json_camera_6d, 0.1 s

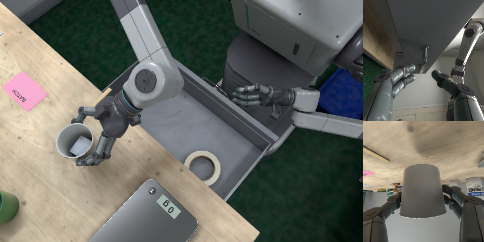R -233 53 637, -76 56 34, 45 82 -36, 72, tips 0 -47 146, 12 42 147, -12 42 147. L 192 -90 929, -99 -6 -10, 11 -38 -92, 32, tips 0 25 145, 12 -25 147, -12 -24 147. Camera 866, -2 -39 -92
{"right": {"position": [-0.233, 0.053, 0.637], "rotation": [0.479, 0.117, 0.870, 0.445, 0.822, -0.355], "gripper": 0.072, "thumb": [0.000, -0.047, 0.146], "index": [0.012, 0.042, 0.147], "middle": [-0.012, 0.042, 0.147]}, "left": {"position": [0.192, -0.090, 0.929], "rotation": [-0.021, 0.922, -0.386, 0.114, -0.381, -0.917], "gripper": 0.032, "thumb": [0.000, 0.025, 0.145], "index": [0.012, -0.025, 0.147], "middle": [-0.012, -0.024, 0.147]}}

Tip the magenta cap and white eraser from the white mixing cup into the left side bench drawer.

{"right": {"position": [-0.222, 0.023, 0.631], "rotation": [0.456, 0.060, 0.888, 0.425, 0.862, -0.276], "gripper": 0.057, "thumb": [0.000, -0.035, 0.145], "index": [0.012, 0.034, 0.146], "middle": [-0.012, 0.033, 0.146]}, "left": {"position": [0.192, -0.091, 0.929], "rotation": [-0.021, 0.922, -0.386, 0.114, -0.382, -0.917], "gripper": 0.032, "thumb": [0.000, 0.025, 0.145], "index": [0.012, -0.024, 0.147], "middle": [-0.012, -0.024, 0.147]}}
